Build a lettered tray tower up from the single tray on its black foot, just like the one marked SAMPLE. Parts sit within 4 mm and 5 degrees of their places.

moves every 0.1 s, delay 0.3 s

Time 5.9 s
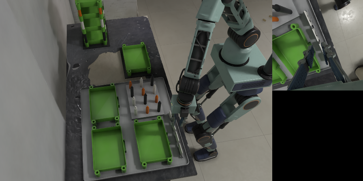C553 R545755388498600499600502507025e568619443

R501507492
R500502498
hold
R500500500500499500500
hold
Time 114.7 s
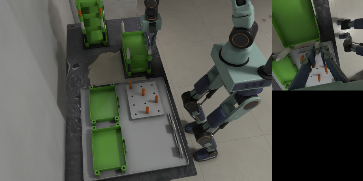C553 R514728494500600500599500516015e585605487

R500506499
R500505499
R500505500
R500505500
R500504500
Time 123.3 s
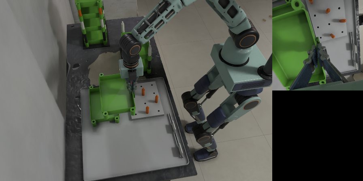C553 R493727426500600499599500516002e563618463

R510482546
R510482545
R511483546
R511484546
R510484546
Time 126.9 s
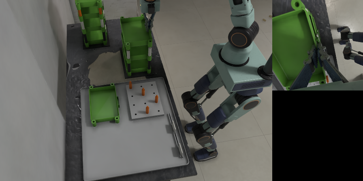C553 R513721523499600501599501516002e586607494

R500505500
R500503500
hold
hold
R500500500
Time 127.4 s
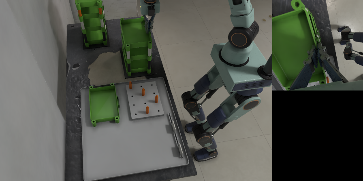C553 R513723523498600501599502516002e585608494

hold
hold
hold
R500499500
hold
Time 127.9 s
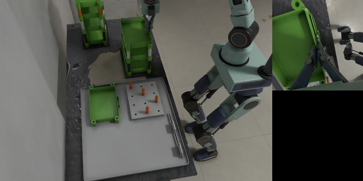C553 R513723523498600501599502516002e585608494

hold
hold
R500500500500500501520
R500500500500500500500
R500500500
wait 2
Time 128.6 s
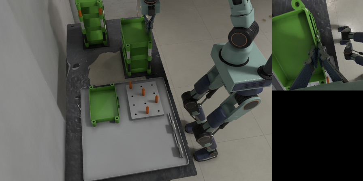C553 R513723523498600501599502516013e585608494

R500493500
R500483500
R501474496
R503469490
R505472477
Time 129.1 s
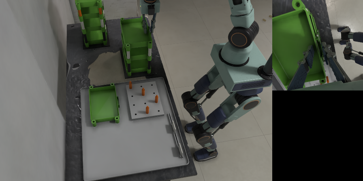C553 R513720523498600501599502516026e586607493

R508483463
R511495453
R512503448
R512509448
R511512448
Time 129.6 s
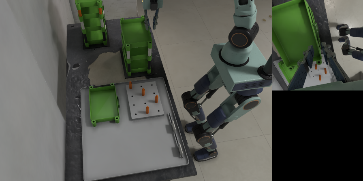C553 R517709508498600501599502516026e595602484

R511514448
R511516449
R511517449
R511517450
R512518449
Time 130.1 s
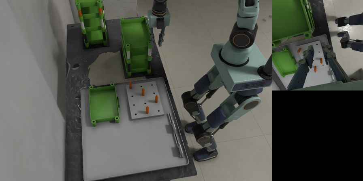C553 R523715479498600501599501516026e600599476

R511518449
R511517450
R511518449
R511518449
R511518449
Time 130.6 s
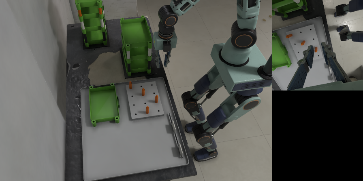C553 R529725452499600501599501516026e596600471

R511518449
R511517450
R511518449
R510518449
R510518449
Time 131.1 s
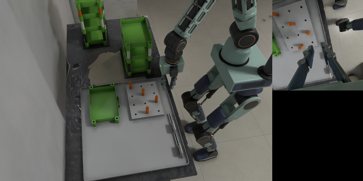C553 R536735424499600501599501516026e586604463

R511518449
R511518449
R511518449
R511519450
R511521451499499500500
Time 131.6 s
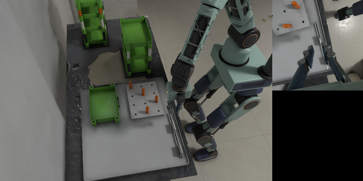C553 R542745396500600501599500516026e575612448

R510525453
R509528458499500500500
R507526470
R503522484
R501514494
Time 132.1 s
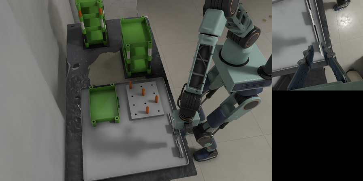C553 R548757370500600501599499516026e569625428

hold
hold
hold
R500501500
R500507501
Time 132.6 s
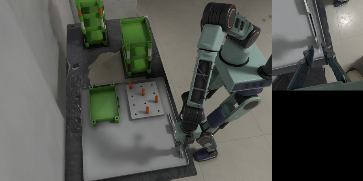C553 R549764366500600500599500516026e568630423

R500514501
R500515501
R500511500
R501506500
hold
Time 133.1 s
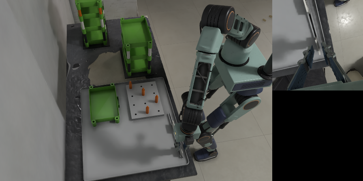C553 R549768366500600500599500516026e567632422

R500500500
R500500500500500500474
hold
R500500500
hold
hold
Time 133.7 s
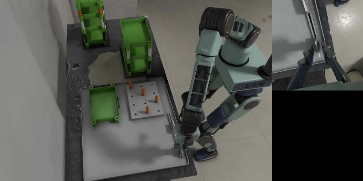C553 R549770366500600500599500516023e567633421

hold
R500498500
R500488500
R500476501
R499466507
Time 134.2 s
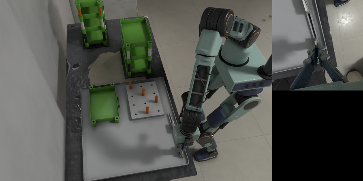C553 R549770366500600500599500516003e567633421

R497460515
R494460526
R492463536501500500500
R491468543
R490472546502500500500
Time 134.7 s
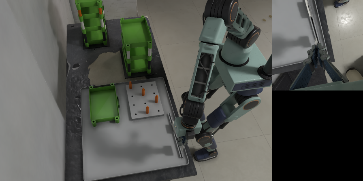C553 R548754371500600500599500516003e572621432

R490475548503501499500
R490478548
R489479550502500500500
R489480551502500500500
R489481551503500500500
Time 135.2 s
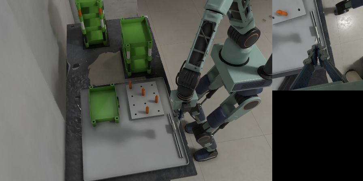C553 R543738394499600502599500515003e580609451

R489482550
R489482551502500500500
R489482551502500500500
R489483550502500500500
R489482551503500500500
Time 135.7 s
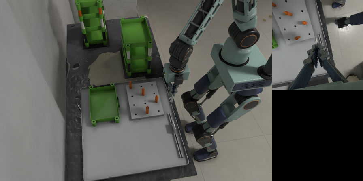C553 R537727422499600504599500516003e592601463

R489482550
R489483550502500500500
R489483552502500500500
R490483550502500500500
R489482550503500500500
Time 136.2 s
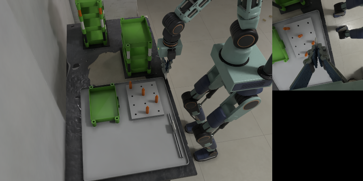C553 R531717450498600507599500516003e602599469

R489482550
R488482551
R489484551502500500500
R489485552503500500500
R489486552
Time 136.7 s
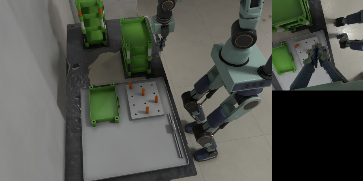C553 R525708477499600510599500516003e604598472

R489489552502500501500
R488492553
R489501548
R491509541
R494515526
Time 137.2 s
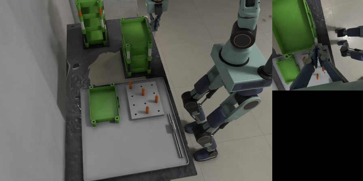C553 R518700506498599512599500516003e599600478

R497516512
R499510503
R500503501501500500500
R500500500
hold
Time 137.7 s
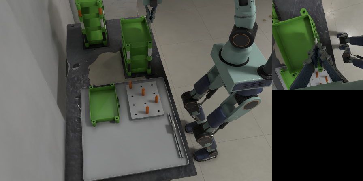C553 R515706521498599513599500516003e592602483

hold
R500502499501501500500
R500504499
R500505500501500501500
R500506500
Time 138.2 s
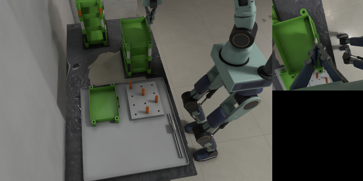C553 R515707521498599514599500516003e592602483

R499505500
R498505500
R498505500
R499504499
R500504499
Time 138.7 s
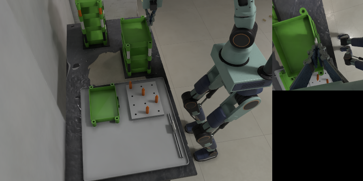C553 R514710521497599515599501516003e591603483

R500504499
R500505500498500499500
R500505502495500499500
R500504503493500499500
R500504503494500499500
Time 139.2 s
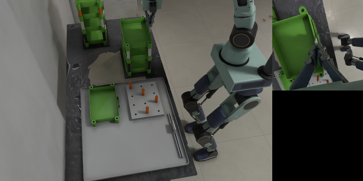C553 R514712521498599514599500516003e590603484

R500505502495500499500
R500505502495500500500e497504511
R500505502496500500500
R500505502
R500505500
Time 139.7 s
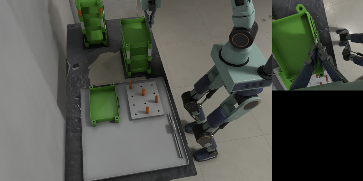C553 R514715522499600503599500515003e587605489

R500504500
R500502500
hold
hold
R500501500500500500532
hold
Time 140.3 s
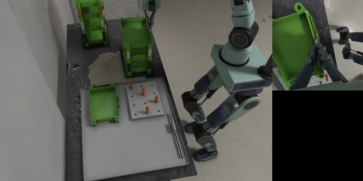C553 R514716523499600502599501515003e587606490

R500501500
hold
hold
hold
R500495499
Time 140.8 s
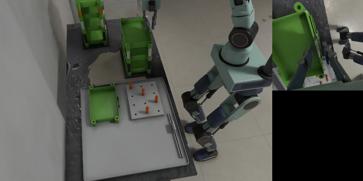C553 R514717523499600502599501515038e587606490

R499485497
R496479492
R493478484
R489485473
R484492463
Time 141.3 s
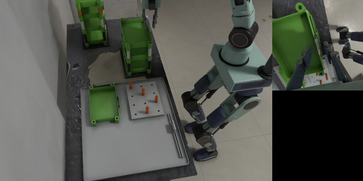C553 R514711521499600502599501515038e588605489

R481499457
R479504453
R479508453499500499500
R480512453
R481515455
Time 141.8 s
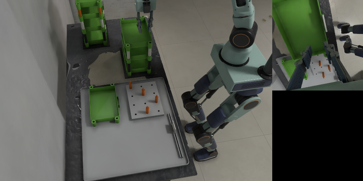C553 R505708501499600502599500515038e586605484

R482518458
R483522461
R484527465
R487530470
R489533475
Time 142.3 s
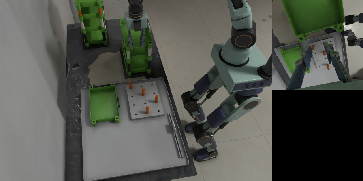C553 R495717477501600501599499515038e575610479

R491537479499500501500
R492541483
R494543487
R496544491
R498540495
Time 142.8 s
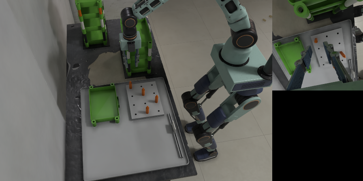C553 R489736464501600500599499515038e562618475

R499528498
R500516500
hold
R500501500
hold
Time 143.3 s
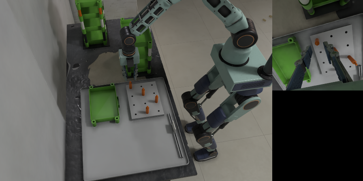C553 R488754461500600500599500515038e554626474

hold
R499509500
R499520500
R499527500
R499528500
R499522500
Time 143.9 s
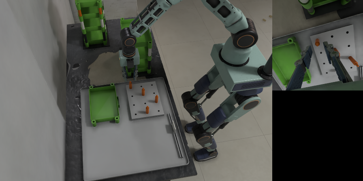C553 R488757461500600500599500515038e552629474

R500514500
R501507500
hold
hold
R500499500500499500462
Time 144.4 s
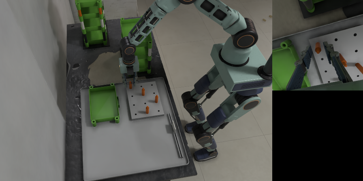C553 R488768461500600500599500515038e547634474

hold
hold
hold
hold
hold
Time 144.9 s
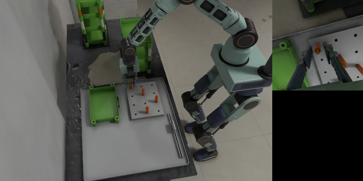C553 R488768461500600500599500516024e547634474

R500498500
R500488500
R500476500
R500461500
R500451501
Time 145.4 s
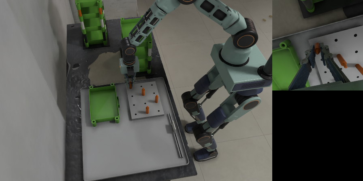C553 R488767461500600500599500516015e548633474

R500445503
R499444504
R499444507
R499446512
R498447517
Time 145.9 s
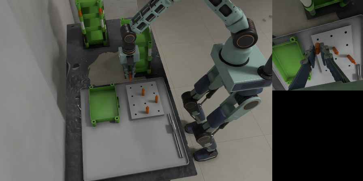C553 R488743462499600500599501516015e560620475

R497452520
R496457525
R496462530500501500500
R496468535
R495475538
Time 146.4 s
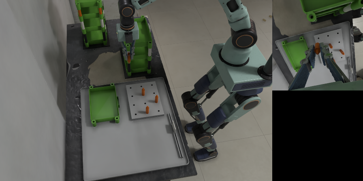C553 R486715470500600500599500516015e569613478

R493482543
R493488546
R493495549
R493499553
R492502554
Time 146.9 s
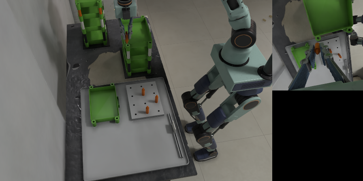C553 R484700491499600500599501516015e570614485

R492503554500500500500
R492504555
R492505555
R493506553
R493508548
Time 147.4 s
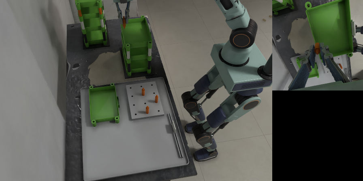C553 R479700520500600499599500516015e563623498

R495510535
R497511519
R499506508501500500500
R499502502
hold
